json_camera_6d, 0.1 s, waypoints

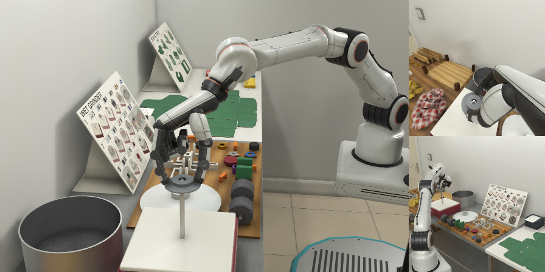R -51 85 1041, 3 100 -6, -100 3 -5, 33, tips 22 28 177, 21 101 178, 9 63 90, -14 60 80, -31 59 73. Base. Camera 1541, 1 -91 -41
{"arm": {"position": [-0.051, 0.085, 1.041], "rotation": [0.048, -0.061, -0.997, -0.998, 0.028, -0.050], "gripper": 0.033, "thumb": [0.022, 0.028, 0.177], "index": [0.021, 0.101, 0.178], "middle": [0.009, 0.063, 0.090], "ring": [-0.014, 0.060, 0.080], "little": [-0.031, 0.059, 0.073]}, "base": [0.000, 0.000, 0.000]}

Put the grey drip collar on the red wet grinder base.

{"arm": {"position": [-0.052, 0.091, 1.044], "rotation": [0.049, -0.050, -0.998, -0.998, 0.023, -0.050], "gripper": 0.018, "thumb": [0.023, 0.049, 0.173], "index": [0.024, 0.082, 0.174], "middle": [0.009, 0.063, 0.090], "ring": [-0.014, 0.059, 0.080], "little": [-0.030, 0.058, 0.073]}, "base": [0.000, 0.000, 0.000]}
